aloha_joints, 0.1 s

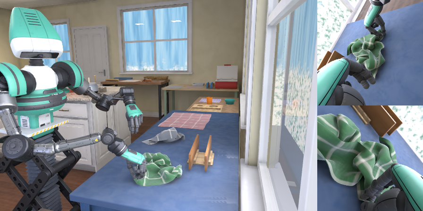R joints 36 19 -33 81 32 -61 0, 584 -96 836, 2 2 -100, 89 46 2, 0, tips 15 36 126, 24 49 125, 7 51 126, -10 40 67, -21 39 59. L joints 25 45 -23 118 58 -76 -6, 451 159 952, 0 0 -100, -70 71 0, 38, tips 15 -20 124, 24 -73 125, 6 -73 125, -10 -40 66, -22 -39 60. Torso joints 306. Base. Camera 968 -935 1329, -31 93 -20, 95 31 -3
[0.444, 0.784, -0.407, 2.062, 1.014, -1.324, -0.106, 0.40, 0.015, -0.020, 0.124, 0.024, -0.073, 0.125, 0.006, -0.073, 0.125, -0.010, -0.040, 0.066, -0.022, -0.039, 0.060, 0.621, 0.330, -0.581, 1.408, 0.558, -1.060, 0.008, 0.00, 0.015, 0.036, 0.126, 0.024, 0.049, 0.125, 0.007, 0.051, 0.126, -0.010, 0.040, 0.067, -0.021, 0.039, 0.059, 0.306, 0.000, 0.000, 0.000]

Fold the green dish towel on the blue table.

[0.446, 0.782, -0.408, 2.059, 1.014, -1.325, -0.106, 0.39, 0.015, -0.020, 0.124, 0.024, -0.073, 0.126, 0.006, -0.073, 0.125, -0.010, -0.040, 0.066, -0.021, -0.039, 0.060, 0.619, 0.330, -0.584, 1.400, 0.559, -1.059, 0.005, 0.00, 0.018, 0.068, 0.111, 0.019, 0.034, 0.118, 0.004, 0.036, 0.117, -0.010, 0.040, 0.064, -0.021, 0.039, 0.057, 0.306, 0.000, 0.000, 0.000]
